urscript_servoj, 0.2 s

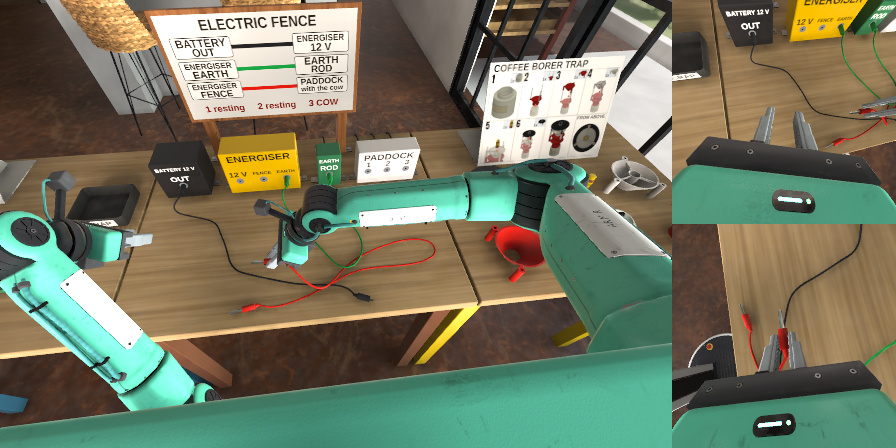R joints 68 22 -96 102 -110 47 -7, 497 95 86, 4 56 -83, 100 -4 2, 14. L joints 15 -4 28 131 19 -115 143, 508 339 201, 58 -21 -78, -34 -94 0, 29. Torso joints 709. Base. Camera 129 -8 691, 60 -7 -80, -11 -99 0
servoj([1.1876, 0.3825, -1.6698, 1.7727, -1.9230, 0.8157, -0.1197]) # right
rq_move(224) # right
servoj([0.2655, -0.0752, 0.4882, 2.2934, 0.3291, -2.0041, 2.5007]) # left
rq_move(189) # left
set_torso([0.709])
set_base([0.000, 0.000, 0.0000])

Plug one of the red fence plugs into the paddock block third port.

servoj([1.1727, 0.4817, -1.6439, 1.8307, -2.0198, 0.8224, 0.0360]) # right
rq_move(254) # right
servoj([0.2654, -0.0751, 0.4876, 2.2935, 0.3282, -2.0039, 2.5009]) # left
